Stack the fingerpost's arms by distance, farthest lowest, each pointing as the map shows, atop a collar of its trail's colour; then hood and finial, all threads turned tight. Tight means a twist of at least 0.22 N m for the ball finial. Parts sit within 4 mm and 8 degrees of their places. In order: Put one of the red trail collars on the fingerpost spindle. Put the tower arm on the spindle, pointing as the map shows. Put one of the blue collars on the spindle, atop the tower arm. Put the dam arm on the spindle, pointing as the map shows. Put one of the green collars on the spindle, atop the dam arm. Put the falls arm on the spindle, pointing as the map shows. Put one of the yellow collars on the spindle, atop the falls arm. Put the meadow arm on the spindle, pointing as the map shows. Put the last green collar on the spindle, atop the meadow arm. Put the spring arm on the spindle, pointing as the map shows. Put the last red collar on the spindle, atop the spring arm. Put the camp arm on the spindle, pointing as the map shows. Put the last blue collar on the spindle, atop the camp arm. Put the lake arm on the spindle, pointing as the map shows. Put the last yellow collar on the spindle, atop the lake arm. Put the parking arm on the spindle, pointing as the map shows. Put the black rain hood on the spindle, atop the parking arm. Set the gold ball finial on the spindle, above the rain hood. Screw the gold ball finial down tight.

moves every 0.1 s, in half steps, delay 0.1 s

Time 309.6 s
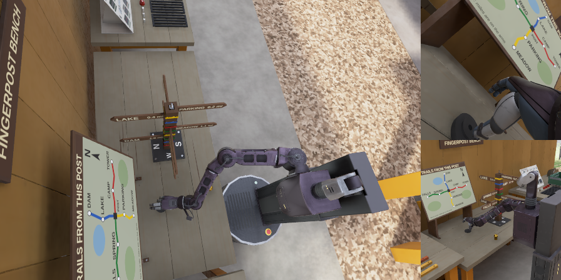C566 R498812278448585505415448489070t513498605i520580605m505581606r491534556l482533550e572755329

R503490500491508464500
R503490500491510464500
R503492500491512466500
R503496500489512468500
R504496502490512469500
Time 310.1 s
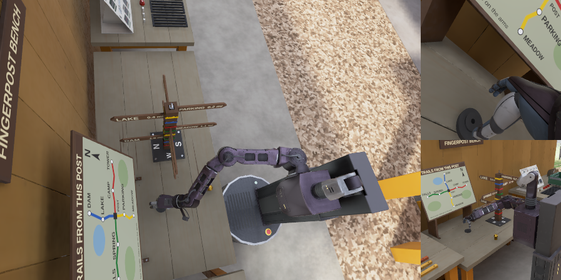C566 R499811278477597500403477500070t513498605i520580605m505581606r491534556l482533550e571749329

R504498502490510472500e497486484
R503498500492508478500
R503502500495506484500
R504504499496506488500
R504504502497504493500
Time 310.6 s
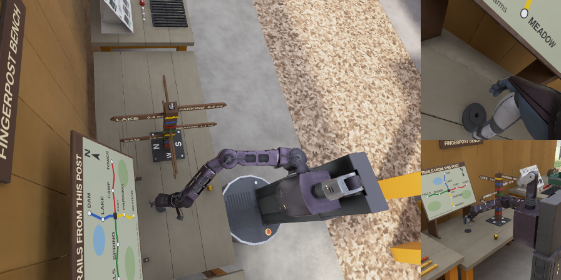C566 R500811278497600494400497509070t513498605i520580605m505581606r491534556l482533550e570747325

R504504502
hold
hold
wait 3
R500498500
hold
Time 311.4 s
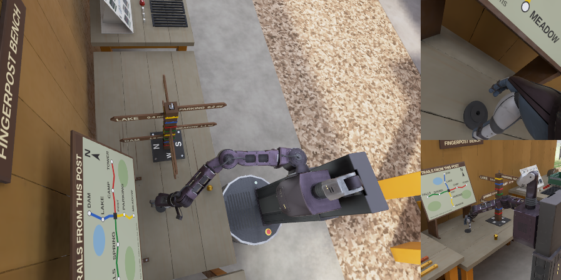C566 R500812279499600493400500510070t513498605i520580605m505581606r491534556l482533550e570748325

hold
hold
R503510497
R503522497500502500500
R503534497
R503538497500500500500t500505500i500494500m500496500
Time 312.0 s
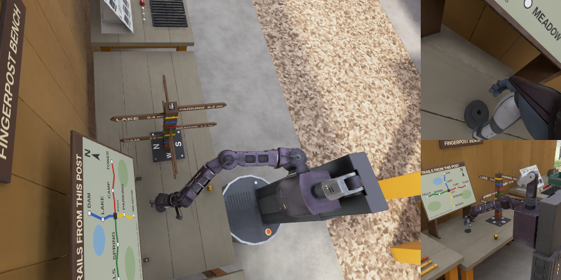C566 R500814279499600493401500510070t513498605i520580605m505581606r491534556l482533550e571749324

R503536497
R502528499m500496500
R502518499t500504500i500495500m500495500
R502512499t500504500i500494500m500495500
Rt500505500m500495500
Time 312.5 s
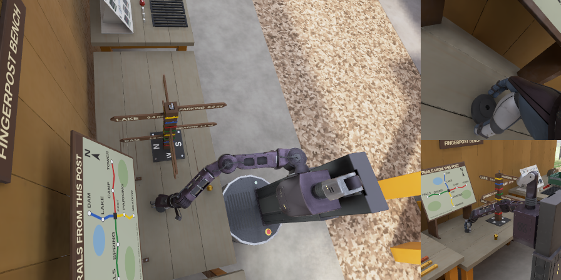C566 R500823278499600493401500510060t513503605i520574605m505576606r491534556l482533550e572755322

Rt500504500i500495500m500495500
Rt500499500i499500500m500495500
Rm500495500
Rm500495500
Rm500495500
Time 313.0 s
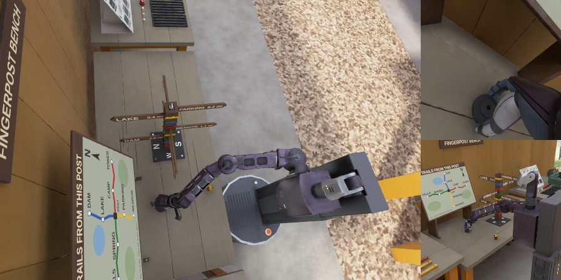C566 R500823278499600493401500510054t513504605i519571605m506571605r491534556l482533550e572755321

Ri501500500m500495500
Rm500495500
Rt500501500m500499500
R503494497t500511500i500495500m500496499r500500499l501500499
R503484497t501520498i499491499m499492498r500500497l501500498
R502466499t501524497i499489499m499489497
R503448500m500488497l501500498
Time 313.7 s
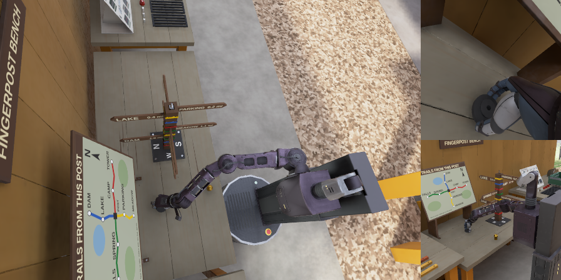C566 R500822278499600493401500510050t513506605i520569605m505568605r491534555l482533549e572755322

R505430503504502502500t501523497i499487499m500485497r500500498l501500498
R506416508508502504500r500500498e492442522
R506416508508502504500m500486497r500500498l500500498
R508424509508504504500t501524497i499489499r500500498l500500498
R506444508507504505500
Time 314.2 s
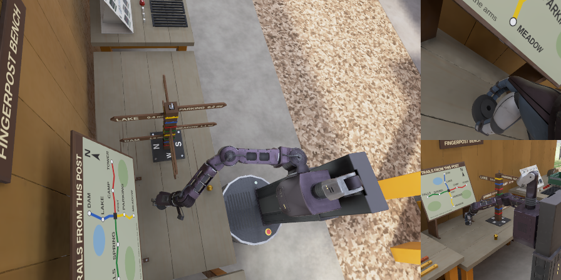C566 R501803280497600497401497512048t513507605i520568605m505567605r492534551l483533546e570743327

R503462507505502503500r500500498l500500498
R503478503
hold
Rr500501498l500501499
hold
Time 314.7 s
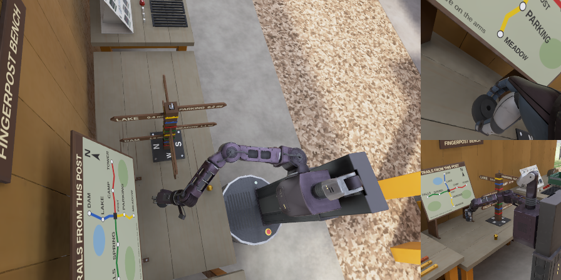C566 R501796282495600501401495513048t513507605i521567606m505567605r492534548l482533543e570738329

hold
R502496499
R502490499
R503482500e500480500
R504474499e500470500
R503466497e500462497
R503460497e499464498
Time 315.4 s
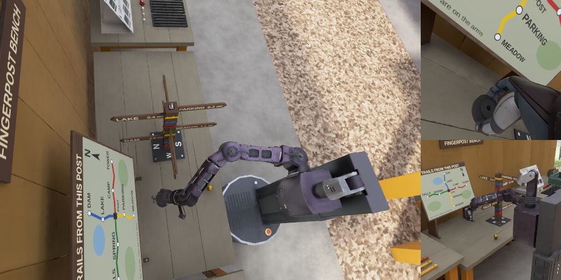C566 R501793282495600501401495513048t513507605i521567606m505567605r492534548l482534543e570734330

R502450499e498456501
R502444499e500450500
R502442499e500450500
R502456499e500460500
R502458499e500460500
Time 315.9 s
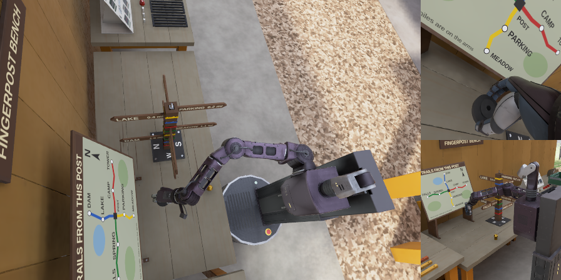C566 R501782282495600501401495513048t513507605i521567606m505567605r492534548l482534543e570723330

R502454499e500454500
R503450497e500452500
R504448499e500450500
R503464500e499464498
R502466499e500468500
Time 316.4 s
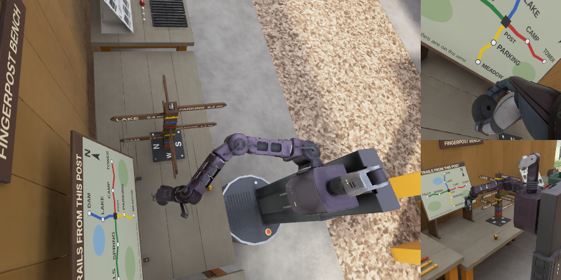C566 R501769282495600501401495513048t513507605i521567606m505567605r492534548l482534543e570711330

R502460499e500462500
R503454497e500458500
R503460497e500464500
R502456499e500460500
R502452499e500454500
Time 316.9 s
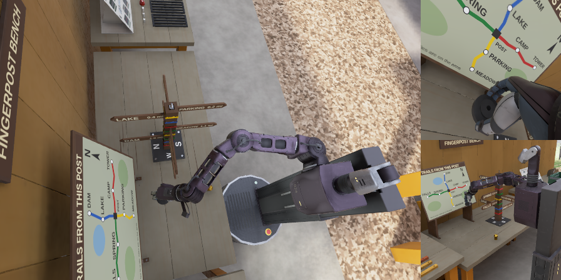C566 R501759282495600501401495513048t513507605i521567606m505567605r492534548l482534543e570702330

R503450500e499450498
R504454499e499454498
R503454497t500525496i498489498r500501499l500501500e500456500
R502454499e500456500
R502452499e499454498
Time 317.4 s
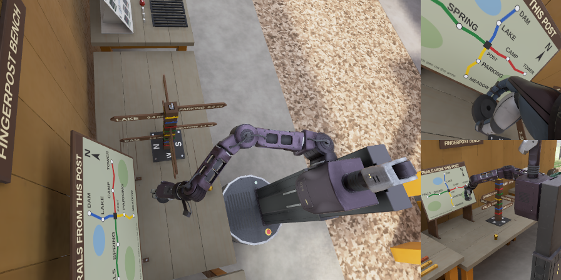C566 R501747282495600501401495513048t513507605i521567606m505567605r492535547l482534543e570690330

R503450497e500454500
R503448497e500452500
R503450497e500450500
R503452500e499452498
R502454499e500456500
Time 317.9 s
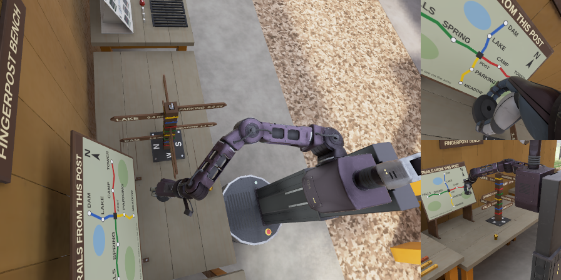C566 R501735282495600501401495513048t512507605i520567605m505567605r492535547l482535543e570677330

R502450499e500454500
R503452497e500454500
R503454497e499454498
R504462499e499460498
R503470497
